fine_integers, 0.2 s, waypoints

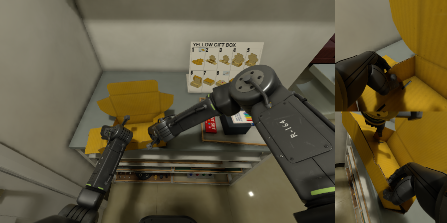R 468 59 821, -8 -5 -100, 81 58 -9, 20, tips 16 25 101, 17 56 106, 3 59 105, -10 60 102, -31 101 74. L 533 276 796, 46 1 -89, -16 -98 -9, 0, tips 18 -31 91, 16 -42 91, 6 -38 53, -9 -36 47, -18 -35 42. Base. Camera 129 1 1454, 63 0 -78, 0 -100 0
46752,5908,82133,-14192,-27448,1260,1961,1566,2505,10066,1747,5598,10574,328,5854,10508,-1019,6017,10164,-3055,10124,7418,53329,27629,79558,-29890,2708,-7306,0,1768,-3052,9052,1627,-4183,9141,589,-3788,5298,-856,-3596,4714,-1826,-3527,4244,0,0,0

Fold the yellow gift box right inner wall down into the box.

46757,6251,81862,-13974,-27112,961,2084,1410,1837,10238,1751,5635,10568,330,5764,10500,-1024,6033,10162,-3051,10128,7413,53367,27655,79461,-29885,2699,-7300,37,1836,-4654,7981,1958,-2686,7947,587,-3735,5327,-905,-3543,4690,-1765,-3457,4309,-4,-1,-2
